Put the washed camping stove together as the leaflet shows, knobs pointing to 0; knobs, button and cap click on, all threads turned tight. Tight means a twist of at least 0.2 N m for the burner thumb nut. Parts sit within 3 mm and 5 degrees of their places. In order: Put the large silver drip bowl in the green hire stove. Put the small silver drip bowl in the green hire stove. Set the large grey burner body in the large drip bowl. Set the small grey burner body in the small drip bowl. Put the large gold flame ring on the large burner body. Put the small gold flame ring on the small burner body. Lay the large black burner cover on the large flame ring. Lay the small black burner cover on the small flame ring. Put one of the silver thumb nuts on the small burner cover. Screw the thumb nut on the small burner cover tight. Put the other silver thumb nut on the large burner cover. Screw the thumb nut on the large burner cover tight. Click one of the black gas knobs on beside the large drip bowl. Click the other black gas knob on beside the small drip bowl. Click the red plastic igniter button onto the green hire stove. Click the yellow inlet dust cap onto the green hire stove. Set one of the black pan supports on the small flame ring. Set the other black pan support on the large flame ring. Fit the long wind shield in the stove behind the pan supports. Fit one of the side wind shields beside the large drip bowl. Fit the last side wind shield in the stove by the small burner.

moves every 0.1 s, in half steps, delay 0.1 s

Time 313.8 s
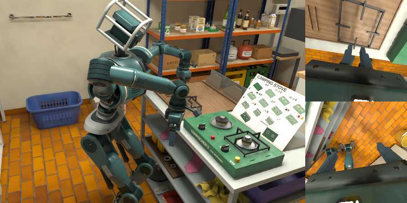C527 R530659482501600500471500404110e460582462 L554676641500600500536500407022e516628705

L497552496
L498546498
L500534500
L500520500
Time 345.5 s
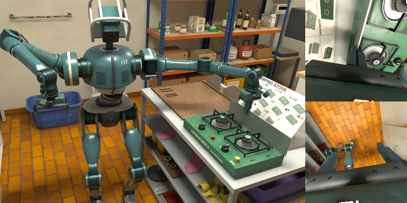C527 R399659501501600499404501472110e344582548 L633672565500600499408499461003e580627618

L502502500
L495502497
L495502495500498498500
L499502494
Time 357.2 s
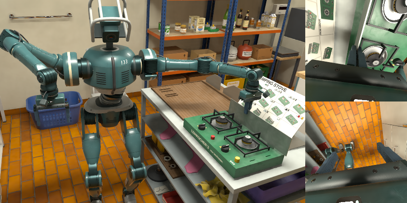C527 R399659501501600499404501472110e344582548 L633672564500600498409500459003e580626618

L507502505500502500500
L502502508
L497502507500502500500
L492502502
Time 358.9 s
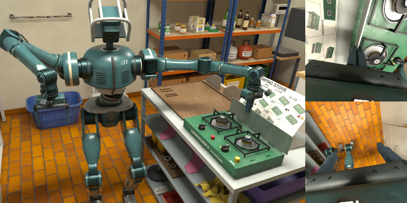C527 R399659501501600499404500472110e344582548 L635670565500600499409499460003e580626617

L495502497
L491506496
L493506497
L498502498
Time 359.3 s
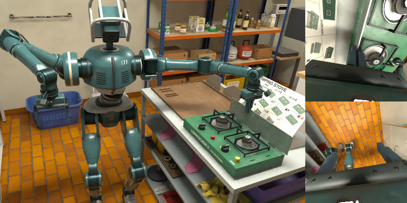C527 R399659501501600499404500472110e344582548 L634671565500600499409500460003e580626617

L500500498
L500502498
L500502500
L500504502
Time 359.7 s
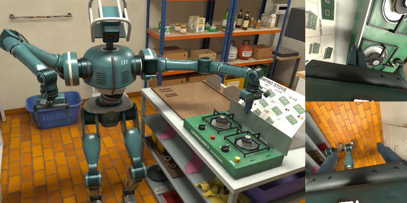C527 R399659501501600499404500472110e344582548 L634672565500600498409500460003e580626618

L500504500
L500504500
L500506500
hold
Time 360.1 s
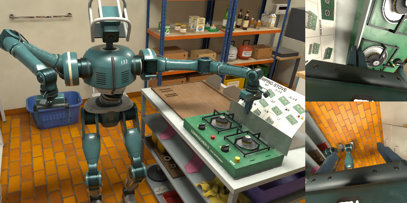C527 R399659501501600499404501472110e344582548 L634672565501600498408500460003e580626618

hold
L502504502
hold
L500504500
L498504498
hold
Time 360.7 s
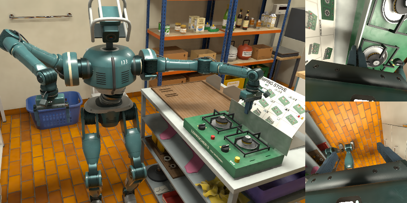C527 R399659501501600499404501472110e344582548 L634672565500600498408500460003e580626618

L498504498500498500500
L502504498
L504504501
hold
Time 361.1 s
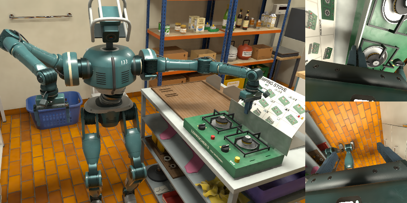C527 R399659501501600499404501472110e344582548 L634672565501600498409500459003e580626618

L503504504500502500500
L498504502
hold
L498504500
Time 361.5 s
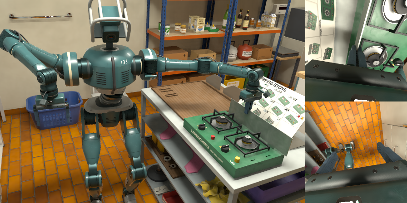C527 R399659501501600499404501472110e344582548 L634672565500600498408500460003e580626618

L500504500
hold
hold
L500506500500498500500
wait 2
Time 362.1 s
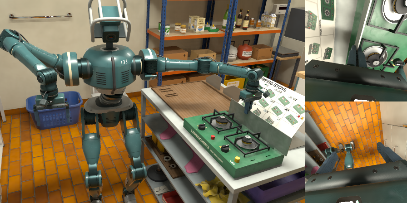C527 R399659501501600499404501472110e344582548 L634672565501600498409500460003e580626618

L504504501
L505504503
L500504500
L496504499
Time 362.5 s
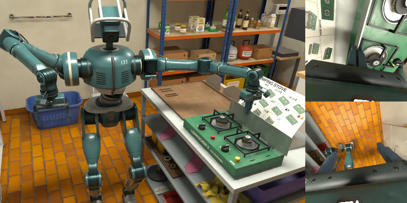C527 R399659501501600499404501472110e344582548 L634672565500600498409499460003e580626618

L495504497
L497504496500498502500
L504504497
L509504502
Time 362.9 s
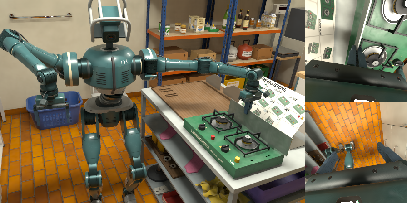C527 R399659501501600499404501472110e344582548 L634672564500600498409499459003e580627618

L507504507500502500500
L503504507
L497504507502502498500
L492504502
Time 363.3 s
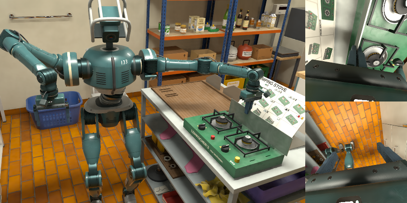C527 R399659501501600499404501472110e344582548 L634672565500600498408499460003e580627618

L496504499
L502504498
hold
hold
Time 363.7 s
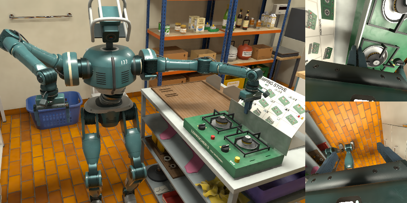C527 R399659501501600499404501472110e344582548 L634672565500600498408499460003e580627618

L502506498500498500500
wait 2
L502498498
L502492500
L506486501500500500500
L507484503
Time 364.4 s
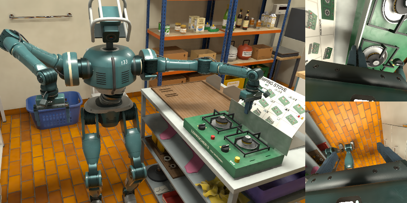C527 R399659501501600499404500472110e344582548 L634672565500600499409499459003e580626617

L506488501
hold
hold
hold
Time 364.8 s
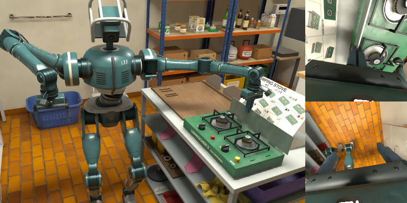C527 R399659501501600499404500472110e344582548 L635671565500600499409499459003e580626616

L495502497
L491506494
L493506495
L498502498
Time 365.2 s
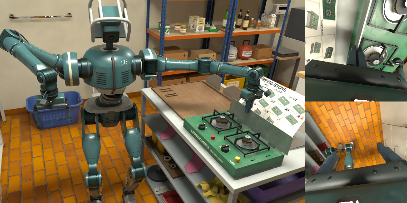C527 R399659501501600499404500472110e344582548 L634672565500600499409500459003e580626617

L500502500
L500502500
L500502500
L500504500
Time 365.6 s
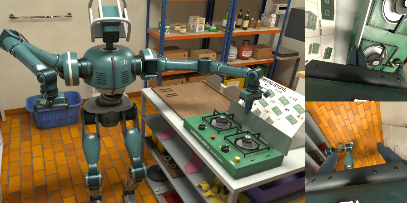C527 R399659501501600499404500472110e344582548 L634672564500600498409499459003e580627618

L500504500
L500506500
hold
hold
hold
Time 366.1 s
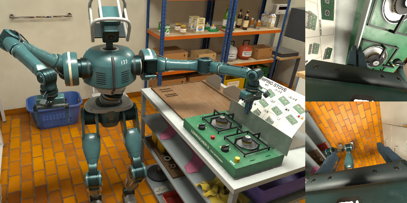C527 R399659501501600499404501472110e344582548 L634672564501600498409500459003e580627618

L502504502
L500504500
L498504498
hold
hold
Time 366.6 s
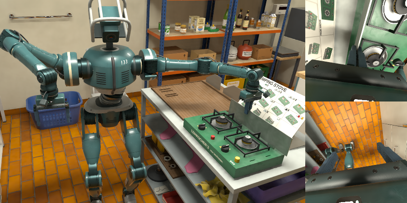C527 R399659501501600499404501472110e344582548 L634672564501600498409500459003e580627618

L502504500
L504504499
L502504502
L501504504500502500500
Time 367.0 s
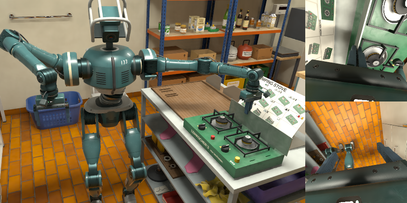C527 R399659501501600499404501472110e344582548 L634672564500600498409499459003e580627617

L498504502
L496504501
L498504500
L500504500
